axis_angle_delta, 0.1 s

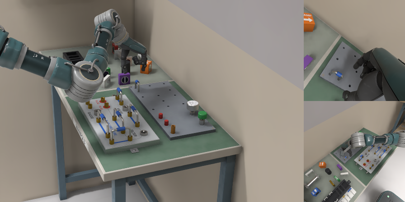R 624 28 97, -1 -1 -100, 100 -2 -1, 35, tips 15 13 125, 15 82 126, 6 43 74, -10 40 66, -21 40 59. Base. Camera 8 -1581 840, 35 82 -45, 92 -38 2

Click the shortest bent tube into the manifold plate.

position: 1.7 1.4 -2.3; rotation: 0.88 -0.45 -0.14 0.4; gripper: 2.2; thumb: 0.0 0.8 0.0; index: 0.0 -1.1 0.0; middle: 0.0 0.0 0.0; little: 0.0 0.0 0.0
